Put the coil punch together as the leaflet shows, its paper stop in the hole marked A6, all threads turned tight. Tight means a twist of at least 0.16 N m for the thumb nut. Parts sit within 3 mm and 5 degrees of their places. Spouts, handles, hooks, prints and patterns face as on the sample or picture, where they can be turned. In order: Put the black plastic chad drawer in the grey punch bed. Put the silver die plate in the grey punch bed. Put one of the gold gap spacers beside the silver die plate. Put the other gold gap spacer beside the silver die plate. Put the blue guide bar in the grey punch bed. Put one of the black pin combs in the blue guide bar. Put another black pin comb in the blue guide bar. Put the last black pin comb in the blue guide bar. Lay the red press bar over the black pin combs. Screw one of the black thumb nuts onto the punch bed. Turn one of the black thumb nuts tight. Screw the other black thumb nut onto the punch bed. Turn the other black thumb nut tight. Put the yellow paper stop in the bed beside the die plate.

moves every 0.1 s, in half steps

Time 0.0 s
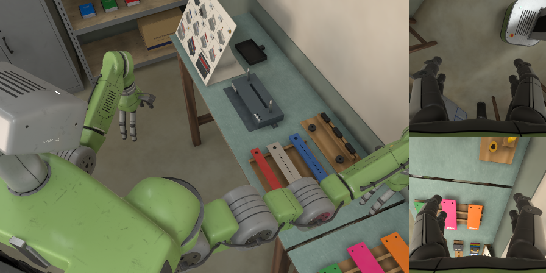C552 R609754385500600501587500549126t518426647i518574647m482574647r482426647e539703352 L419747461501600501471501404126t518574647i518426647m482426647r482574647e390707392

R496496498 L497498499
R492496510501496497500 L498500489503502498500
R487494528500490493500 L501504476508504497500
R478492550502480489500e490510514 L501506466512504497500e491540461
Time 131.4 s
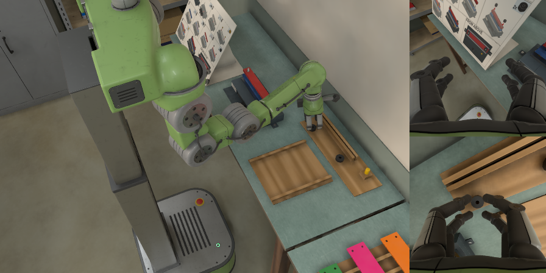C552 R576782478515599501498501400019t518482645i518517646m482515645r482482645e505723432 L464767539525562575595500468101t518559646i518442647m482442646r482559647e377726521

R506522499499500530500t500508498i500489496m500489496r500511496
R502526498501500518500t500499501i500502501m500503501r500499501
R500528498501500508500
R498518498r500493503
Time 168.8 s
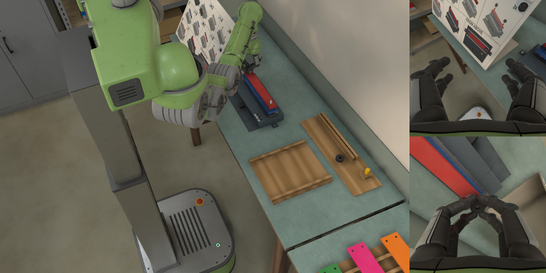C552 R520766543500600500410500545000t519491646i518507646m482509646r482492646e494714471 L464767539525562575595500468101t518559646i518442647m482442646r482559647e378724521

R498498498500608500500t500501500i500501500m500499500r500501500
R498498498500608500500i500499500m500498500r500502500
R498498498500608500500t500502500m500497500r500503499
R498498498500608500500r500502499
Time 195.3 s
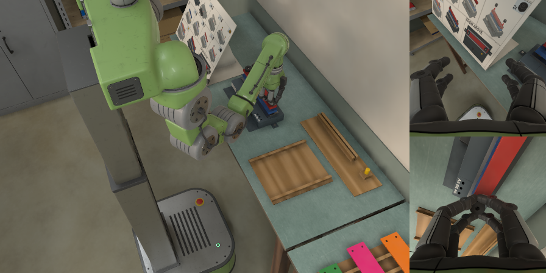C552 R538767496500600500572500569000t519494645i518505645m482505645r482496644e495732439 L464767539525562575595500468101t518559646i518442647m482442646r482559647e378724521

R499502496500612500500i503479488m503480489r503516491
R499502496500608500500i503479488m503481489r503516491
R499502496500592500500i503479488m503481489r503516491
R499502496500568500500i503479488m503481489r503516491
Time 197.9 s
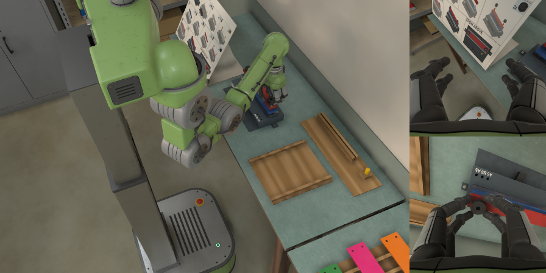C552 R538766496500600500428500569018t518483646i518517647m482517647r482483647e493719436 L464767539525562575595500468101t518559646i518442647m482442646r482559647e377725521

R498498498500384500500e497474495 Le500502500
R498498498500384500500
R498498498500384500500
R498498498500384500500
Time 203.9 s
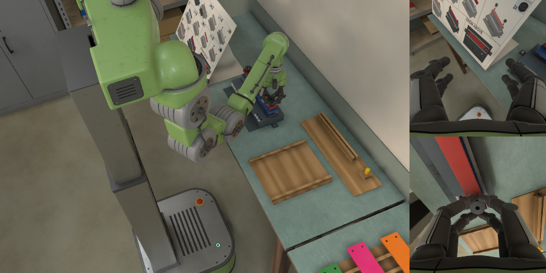C552 R538766496500600499600500497000t519492646i518507646m482508646r482492646e494729439 L464767539525562575595500468101t518559646i518442647m482442646r482559647e378725521

hold
hold
hold
R501500496500494500500t499499500i500502500m500501500r500498500
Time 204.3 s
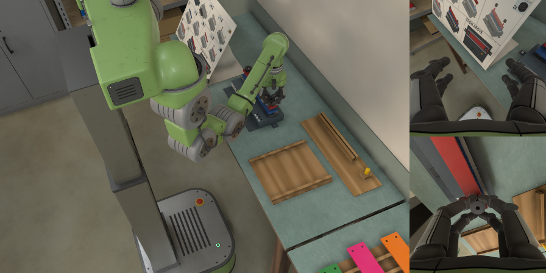C552 R538766496500600500600500495000t519492646i518508646m482508646r482493646e494730439 L464767539525562575595500468101t518559646i518442647m482442646r482559647e378725521

R501500496500484500500t499496500i500505500m500504500r500495500
R500500498500464500500t499493501i500508501m500508501r500492501
R498500498500442498500t500492501i500508501m500509501r500492501
R498498498500418500500t500493501i500506501m500508501r500493501
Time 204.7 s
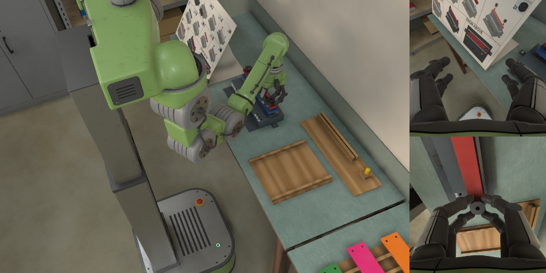C552 R538767496500600500596500526014t518485647i518515647m482515647r482485647e494729438 L464767539525562575595500468101t518559646i518442647m482442646r482559647e377725521

R499498496500400500500t500496500i500503500m500504500
R499498496500392500500t500499500m500501500r500499500e495476493 Le500502500
R498498498500390500500
R500498498500388500500
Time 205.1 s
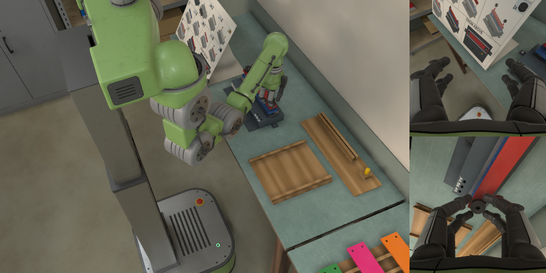C552 R538766496500600500559500581019t518483647i518517647m482517647r482483647e493725437 L464767539525562575595500468101t518559646i518442647m482442646r482559647e377725521

R498500498500388500500
R500498498500388500500
R500498498500390500500
R498498498502390500500
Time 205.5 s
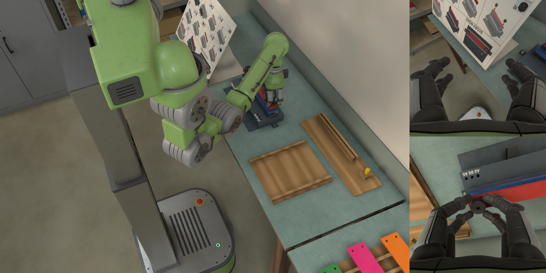C552 R538766496500600500474500596018t518483647i518517647m482517647r482483647e493722437 L464767539525562575595500468101t518559646i518442647m482442646r482559647e377725521

R498498498502390500500
R498500498500390500500e497476495 Le500502500
R500500498500390500500
R500498498500390500500
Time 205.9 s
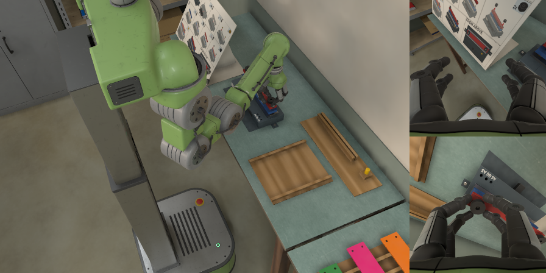C552 R538766496500600500418500557018t518483647i518517647m482517647r482483647e493717436 L464767539525562575595500468101t518559646i518442647m482442646r482559647e377725521

R501498496500390500500
R498498498500390498500
R498498498500390498500
R498498498500388500500
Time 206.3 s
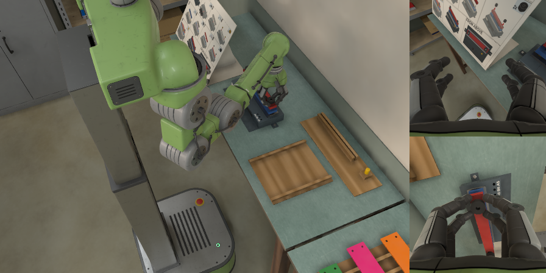C552 R538766496500600500404500472018t518483647i518517647m482517647r482483647e492714435 L464767539525562575595500468101t518559646i518442647m482442646r482559647e377725521

R498500498500388500500
R500500498500390500500
R500500498500390500500
R498498498500388500500e500496498
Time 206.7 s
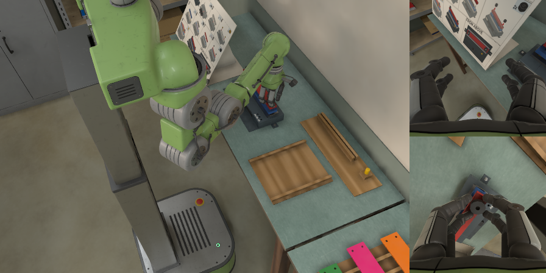C552 R538766496500600500453500412018t518483647i518517647m482517647r482483647e492710435 L464767539525562575595500468101t518559646i518442647m482442646r482559647e377725521

R499498496500388500500 Le499494496
R499498496500390500500e498502498
R500496498502390500500 Le498494500
R498500498500390500500e500508500 Le500496500
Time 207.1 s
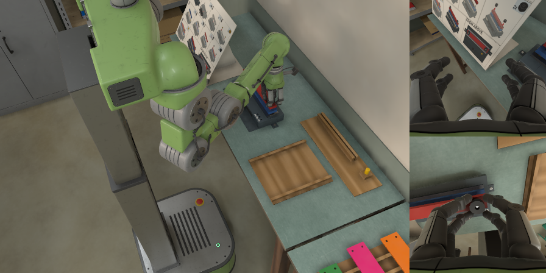C552 R538766496500600500530500404018t518483647i518517647m482517647r482483647e492710435 L464767539525562575595500468101t518559646i518442647m482442646r482559647e377725521

R500498498500390500500
R498502498500388500500e500508500
R500496498502392500500
R498500498500410500500
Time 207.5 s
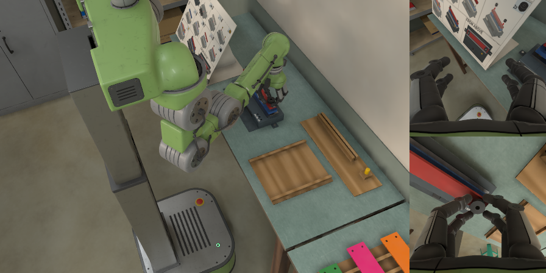C552 R538766496500600500588500452018t518483647i518517647m482517647r482483647e492711435 L464767539525562575595500468101t518559646i518442647m482442646r482559647e377725521

R500498498500434500500
R498498498500464500500
R500498498500486500500
hold
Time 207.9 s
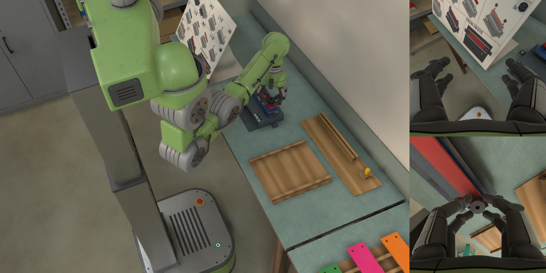C552 R538766496500600500597500474018t518483647i518517647m482517647r482483647e492709435 L464767539525562575595500468101t518559646i518442647m482442646r482559647e377725521

hold
R498500498500504500500t500504500i500497500m500497500r500503500
R498498498502508500500t500506500i500495500m500495500r500505500
R498498498502508500500t500506500i500495500m500495500r500505500
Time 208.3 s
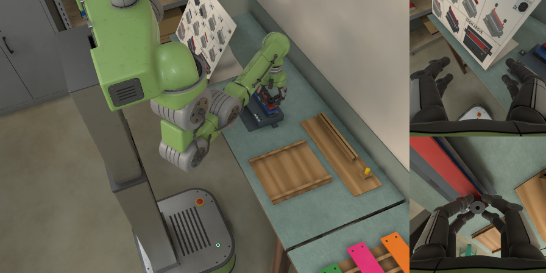C552 R538766496500600500596500472013t518486647i518515647m482515647r482485647e492709435 L464767539525562575595500468101t518559646i518442647m482442646r482559647e377725521

R499498496500508500500t500504500i500495500m500495500r500505500
R500500498500508500500t500504498i500495498m500496498r500505498
R500500498500510500500t500509496i500488495m500489495r500512495
R500498498500518500500t500510496i500486494m500488495r500513494
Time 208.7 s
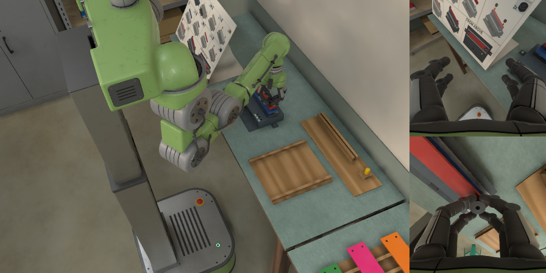C552 R538766496500600500593500464004t519491646i518510646m482509645r482491646e492709435 L464767539525562575595500468101t518559646i518442647m482442646r482559647e377725521

R500498498500532500500t500508497i500488495m500490496r500511495
R500498498500556500500
R498498498500580500500t500508496i500488495r500511495
R500498498500598498500t500507497i500490496m500493497r500509496
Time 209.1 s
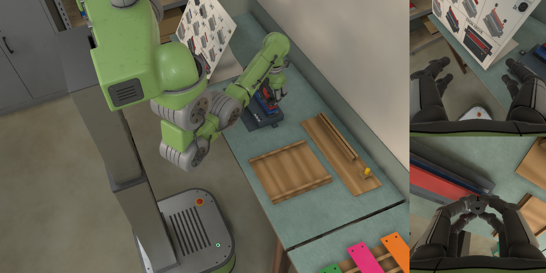C552 R538766496500600500568500427002t519492646i518510646m482508645r482491646e492711435 L464767539525562575595500468101t518559646i518442647m482442646r482559647e377725521

R500498498500608498500
R501498496500614500500i500489495m500492497r500510496
R501498496500614500500t499508497i500488495m500491497r500511496
R500498498500614500500m500491496
